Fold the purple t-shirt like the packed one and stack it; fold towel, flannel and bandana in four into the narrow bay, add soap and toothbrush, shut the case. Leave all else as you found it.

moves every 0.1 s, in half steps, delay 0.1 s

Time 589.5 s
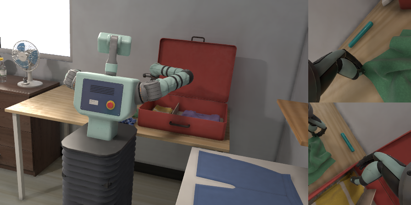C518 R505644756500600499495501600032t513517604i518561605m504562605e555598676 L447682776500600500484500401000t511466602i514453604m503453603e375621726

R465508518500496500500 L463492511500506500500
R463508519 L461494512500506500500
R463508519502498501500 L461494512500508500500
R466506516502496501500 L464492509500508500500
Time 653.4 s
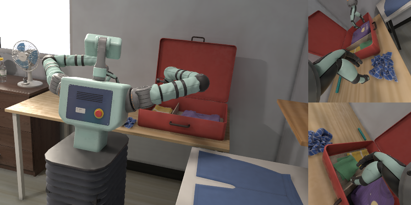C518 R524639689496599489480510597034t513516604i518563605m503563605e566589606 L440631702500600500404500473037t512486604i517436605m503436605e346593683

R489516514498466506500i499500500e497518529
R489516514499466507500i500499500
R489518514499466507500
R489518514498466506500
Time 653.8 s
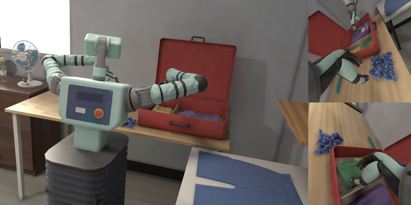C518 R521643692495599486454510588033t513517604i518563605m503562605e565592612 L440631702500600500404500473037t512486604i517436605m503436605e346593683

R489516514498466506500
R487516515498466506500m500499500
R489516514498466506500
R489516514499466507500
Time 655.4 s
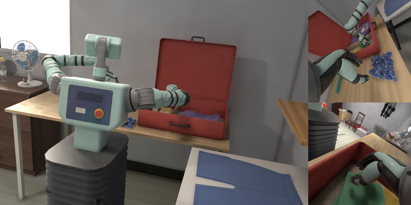C518 R512671699491594468401496514033t513517604i518562605m503561605e549622640 L440631702500600500404500473037t512486604i517436605m503436605e346593683

hold
hold
hold
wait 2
R500498500
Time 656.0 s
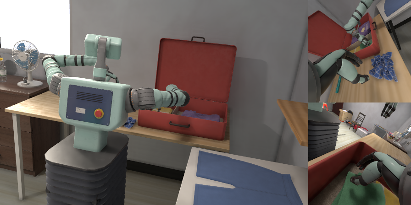C518 R512671699491594468401496514033t513517604i518562605m503561605e549622641 L440631702500600500404500473037t512486604i517436605m503436605e346593683

hold
hold
hold
R499510494
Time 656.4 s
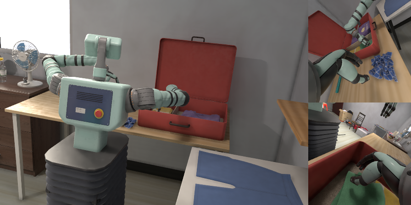C518 R512671699491594468401496514033t513517604i518562605m503561605e549622641 L440631702500600500404500473037t512486604i517436605m503436605e346593683

R499522494e489530501
R501528496e486540501
R501530496e486536501
R501530496501500498500e489528501
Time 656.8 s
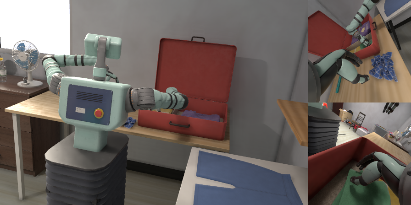C518 R512677699491594468401496514033t513517604i518562605m503561605e548627640 L440631702500600500404500473037t512486604i517436605m503436605e346593683

R498526496
R499528494
R501526496
R500514497
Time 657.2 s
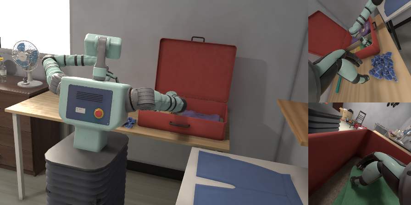C518 R513684698492595468401496514032t513517604i518562605m503561605e546632640 L440631702500600500404500473037t512486604i517436605m503436605e346593683

hold
hold
Rt500501500
R500500497m500501500
hold
R498500496
hold
R500500497m500502501
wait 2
R501502496
hold
R498500496
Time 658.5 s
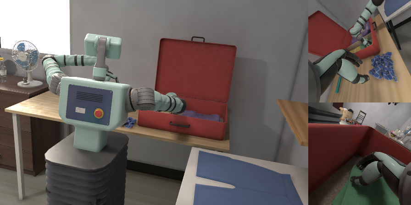C518 R512685698492595469401496514032t513517604i518562605m504561605e546633640 L440631702500600500404500473037t512486604i517436605m503436605e346593683

Rm499502501
R500500497
Rt500500501
Rm500502501
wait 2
Rt500502500i500498500m500498501
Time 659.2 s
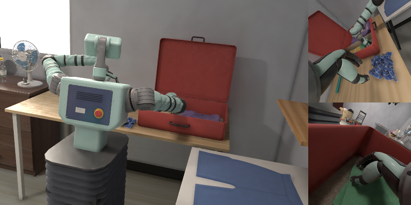C518 R512685698492595469401496514031t513518605i518562605m503562605e546633640 L440631702500600500404500473037t512486604i517436605m503436605e346593683

Rt500506499m500499500
R497502497t501512497i499494499m500497499
Rt502521494i499488498m500493498
R497500497t502527490i499483495m500491497
Rt502522490i500486495m500491497
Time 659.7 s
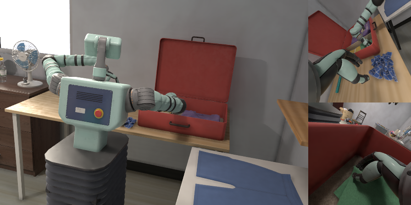C518 R512685698492595469401496514012t514531602i517554604m504557604e546633640 L440631702500600500404500473037t512486604i517436605m503436605e346593683

R498500496t501517492i500488495m500492498
R498500496
R497500497t501515493i499487496m500493499
Rt501516492
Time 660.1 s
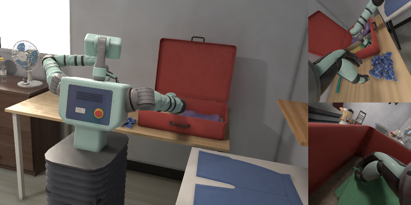C518 R511685698492595469401496514003t514537600i518551603m503553603e546633640 L440631702500600500404500473037t512486604i517436605m503436605e346593683

R497500497t501517492i499486495m500493498
Ri500485495m501492498
R497502497t502518491i500485494
R497500497t502519491
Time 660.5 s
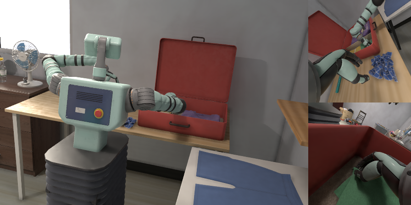C518 R511685698492595469401496514002t515537601i518551604m504551604e545633640 L440631702500600500404500473037t512486604i517436605m503436605e346593683

R497500497i498485494m500492497
hold
Rt501520490i498484493
Rm500492497
Ri499483493
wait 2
R497494500
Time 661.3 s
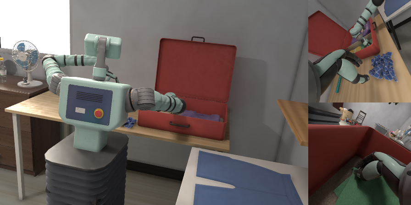C518 R511685698492595469401496514001t515537602i518551605m503551604e545633640 L440631702500600500404500473037t512486604i517436605m503436605e346593683

R497486503m501491497
R497482503
R496478502t502521489m500491496
R496476502i498483493
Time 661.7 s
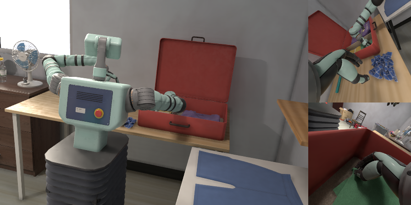C518 R510683699492595468401496514001t515537602i518551605m504550605e545632641 L440631702500600500404500473037t512486604i517436605m503436605e346593683

R497478503500502500500
R494486508498506499500i499482492
R491492514500510497500t503521489m501491496
R490494515500512497500
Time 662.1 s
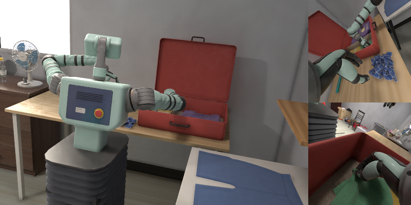C518 R509679701492594468401497517000t512537602i514551605m503550605e545630642 L440631702500600500404500473037t512486604i517436605m503436605e346593683

R490494515500512497500
R491494514499512494500
R490494512499512494500
R489496514500512497500
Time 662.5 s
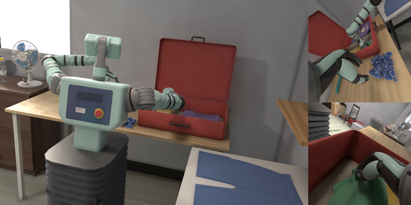C518 R507679705492595468403500526000t512537602i514551605m503550605e544630643 L440631702500600500404500473037t512486604i517436605m503436605e346593683

R491498514500510497500
R495502506500506497500
R497508500
R500512497
